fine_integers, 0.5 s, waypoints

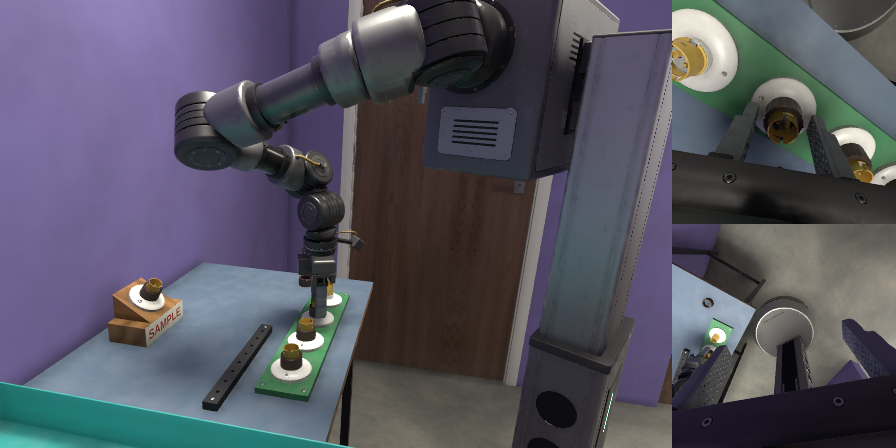R 453 -239 485, 0 0 -100, -26 -97 0, 110. L 338 195 46, 0 0 -100, -81 58 0, 49. Camera -242 795 453, 65 -72 -26, -74 -68 4
45320,-23906,48469,-31135,4119,-8,11000,33786,19452,4554,14319,-27918,-4,4947

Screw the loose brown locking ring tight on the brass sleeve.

45330,-23915,48469,-31134,4117,-8,11000,33812,19442,4537,14319,-27916,-6,464
